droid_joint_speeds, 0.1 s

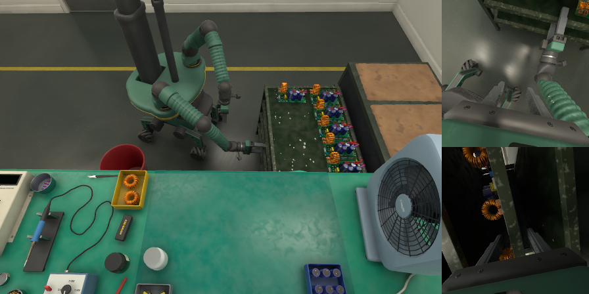R joints 18 99 22 73 140 64 -102, 706 -116 -7, 93 34 -11, -10 -4 -99, 62. L joints -26 36 19 99 -15 48 71, 410 -95 177, 0 0 -100, 33 -94 -1, 56. Torso joints 173. Base. Camera 763 -1012 1418, -20 48 -85, 93 36 -2

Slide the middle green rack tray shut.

[0.09, -0.08, -0.03, 0.29, 0.00, 0.16, -0.11, 0.44, 0.00, 0.00, 0.00, 0.00, 0.00, 0.00, 0.00, 0.49, 0.000, 0.000, 0.000, 0.00]
